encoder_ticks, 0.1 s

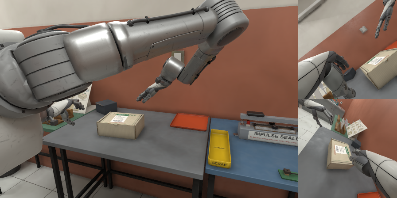R joints 95 68 -118 91 -31 30 117, 641 -219 973, 0 0 -100, 44 90 0, 39, tips 30 104 101, 28 154 105, 5 165 110, -19 156 105. L joints 10 37 -56 134 -45 -73 70, 508 138 942, 68 -2 -73, -73 3 -68, 70, tips 12 -8 134, 25 -94 136, 7 -94 135, -12 -94 131. Torso joints 723. Base. Camera -153 -503 1265, 90 35 -28, 35 -94 -2
3124,2820,710,3085,1693,2386,3377,39,30,104,101,28,154,105,5,165,110,-19,156,105,2165,2465,1407,3575,1532,1216,2850,70,12,-8,134,25,-94,136,7,-94,135,-12,-94,131,723,0,0,2048

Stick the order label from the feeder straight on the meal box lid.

done
